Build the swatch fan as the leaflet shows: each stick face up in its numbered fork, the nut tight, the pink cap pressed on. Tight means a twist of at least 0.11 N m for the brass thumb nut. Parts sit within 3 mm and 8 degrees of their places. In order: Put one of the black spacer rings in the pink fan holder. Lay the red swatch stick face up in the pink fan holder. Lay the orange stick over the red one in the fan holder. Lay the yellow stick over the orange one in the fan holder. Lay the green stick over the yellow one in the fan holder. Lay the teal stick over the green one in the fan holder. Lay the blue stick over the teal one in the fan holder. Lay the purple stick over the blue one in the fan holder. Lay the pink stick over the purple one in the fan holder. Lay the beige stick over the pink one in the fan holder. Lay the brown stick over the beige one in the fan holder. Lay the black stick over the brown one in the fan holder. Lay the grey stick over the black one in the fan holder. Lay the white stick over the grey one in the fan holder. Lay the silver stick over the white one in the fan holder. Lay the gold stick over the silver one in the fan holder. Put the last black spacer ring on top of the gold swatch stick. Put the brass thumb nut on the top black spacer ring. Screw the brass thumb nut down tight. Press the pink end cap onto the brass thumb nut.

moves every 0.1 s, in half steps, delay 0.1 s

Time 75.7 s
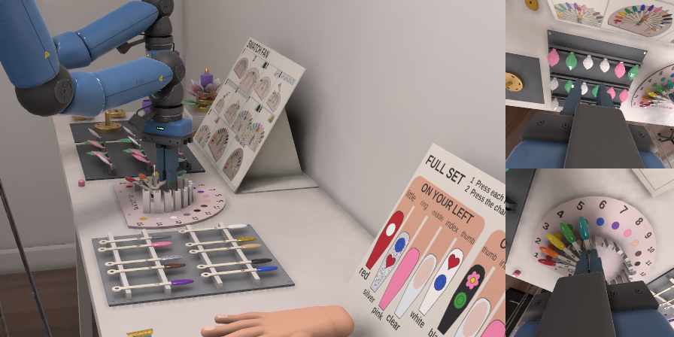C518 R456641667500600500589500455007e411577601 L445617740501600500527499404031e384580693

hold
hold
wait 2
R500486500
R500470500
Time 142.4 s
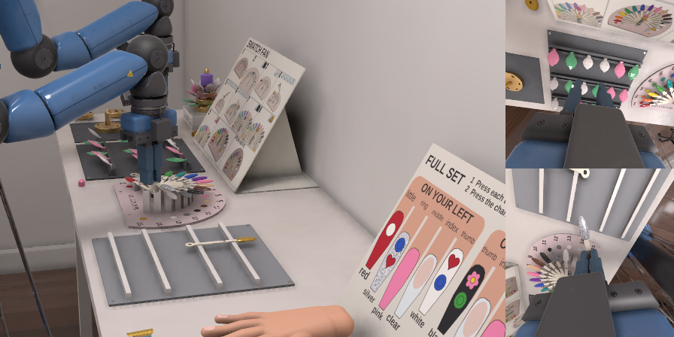C518 R452625625500600499418500443007e395584576 L445617740501600500527500404031e384580693

R499508591502562501500
R500510564501544498500
R500508536501526498500
R499502514
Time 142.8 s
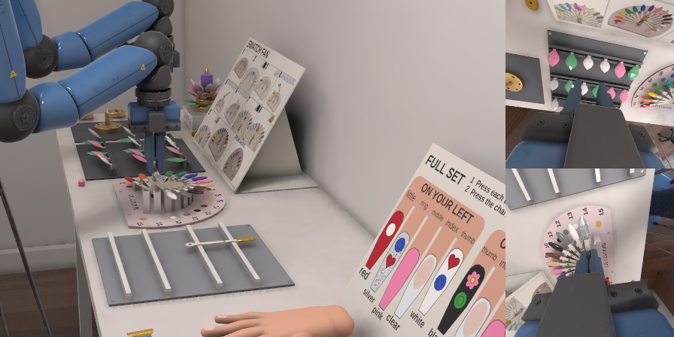C518 R452627642500600499402500481007e401583584 L445617740501600500527499404031e384580693

R499500504502504501500
hold
R500500500500500500500
hold
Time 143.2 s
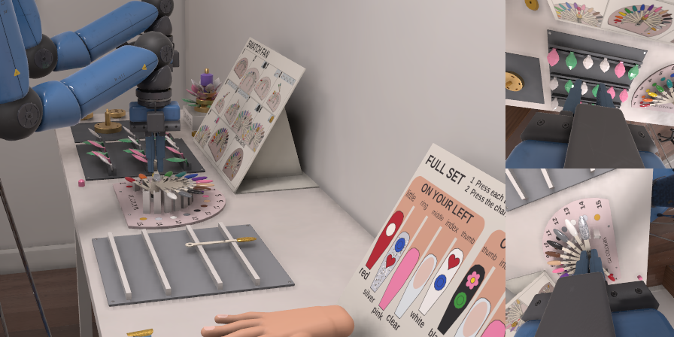C518 R452627643500600500401500484007e401583584 L445617740501600500527499404031e384580693

hold
R500504500
R500510500
R500518500
R500528500
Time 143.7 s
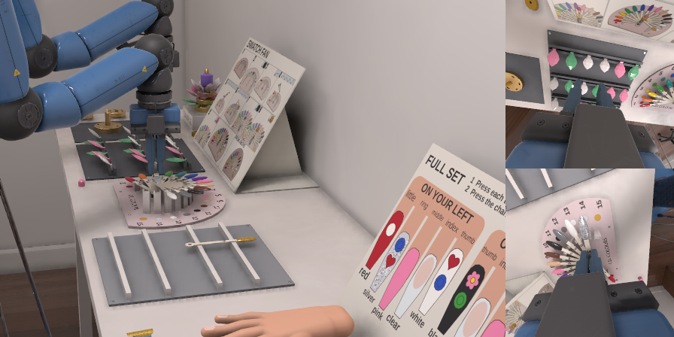C518 R452629643500600500401500484007e401583584 L445617740501600500527499404031e384580693

R500532500
R500528500
R500520500
R500512500500500500513
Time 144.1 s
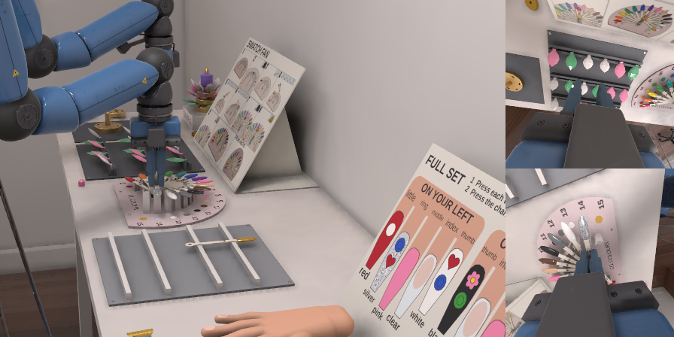C518 R452635643500600500401500484007e400583583 L445617740501600500527499404031e384580693

R498506499
hold
R500500500
hold
hold
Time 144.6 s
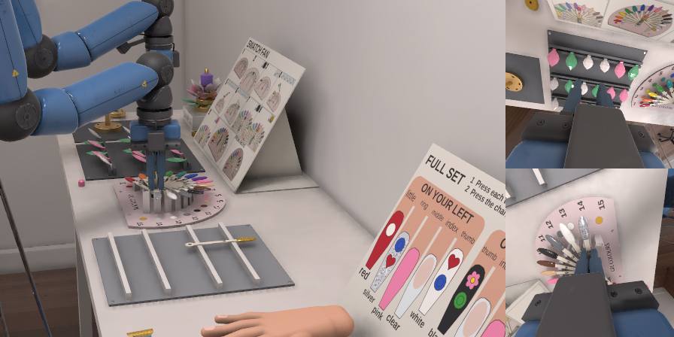C518 R452636643500600499401500484007e400583583 L445617740501600500527499404031e384580693

hold
hold
hold
hold
R500488500
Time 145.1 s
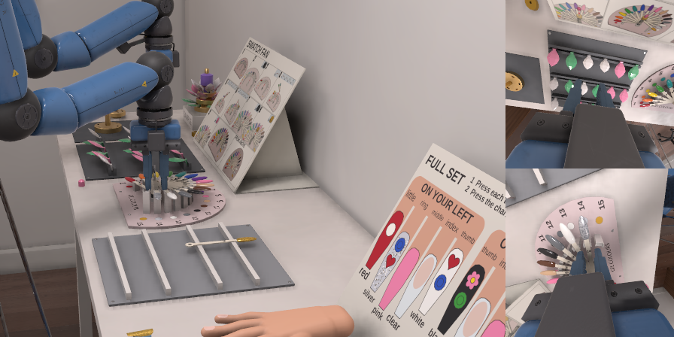C518 R452636643500600499401500484020e400583583 L445617740501600500527499404031e384580693

R500474500
R500456500
R501448498500498500500
R508460486500486500500
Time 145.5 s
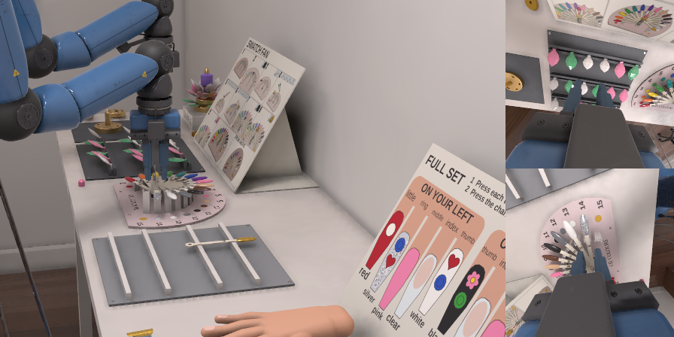C518 R452628643500600500401500483020e401583584 L445617740501600500527499404031e384580693

R518482471500472500500
R535494446500448500500
R548498426500426500500
R554500415500418500500
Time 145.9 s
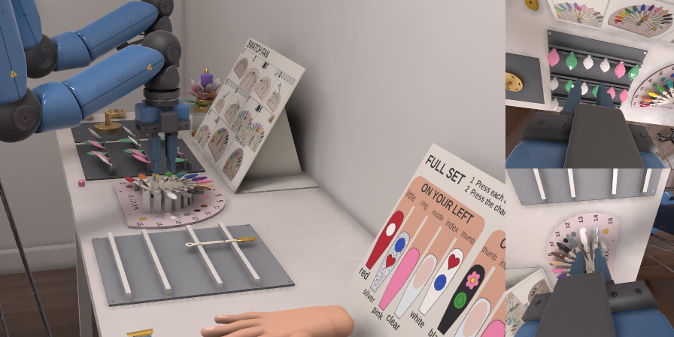C518 R460625632500600500415500448020e401583581 L445617740501600499527499404031e384580693

R555502411500414500500
R558502411498412499500
R556502412498412499500
R556516412498414499500
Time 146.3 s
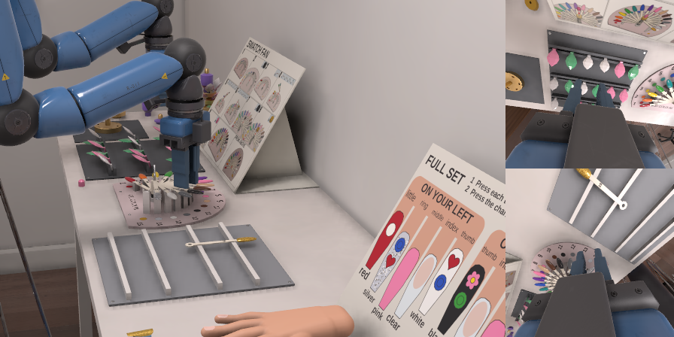C518 R472626613500600500465500406020e402583578 L445617740501600500527499404031e384580693

R556532412498414499500
R548542426498426499500
R537546443498442499500
R524538463498464499500
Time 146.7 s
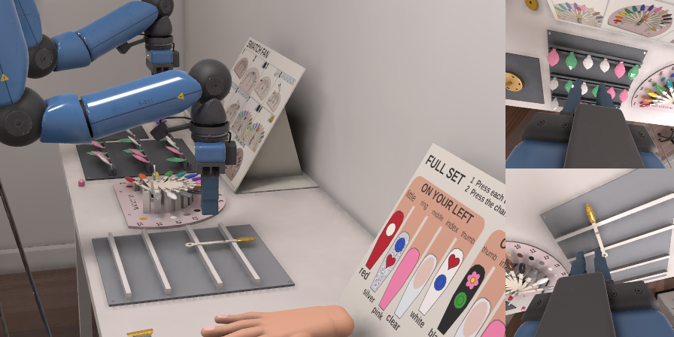C518 R483634597500600500519500402020e406583576 L445617740501600500527499404031e384580693

R512524481498482499500
R504512495
R500504500500498500500
hold
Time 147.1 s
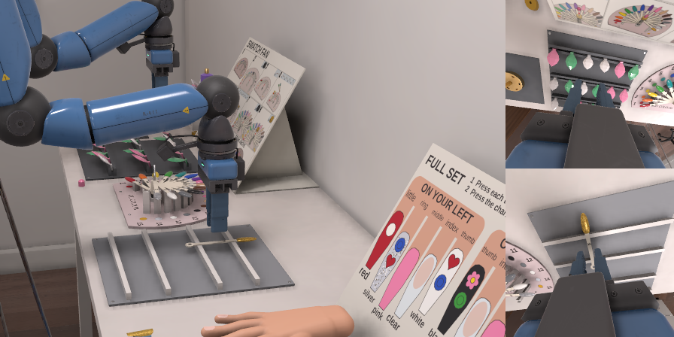C518 R484638595500600500527500404020e407582576 L445617740501600500527499404031e384580693

hold
R501514498
R501528498
R501530498
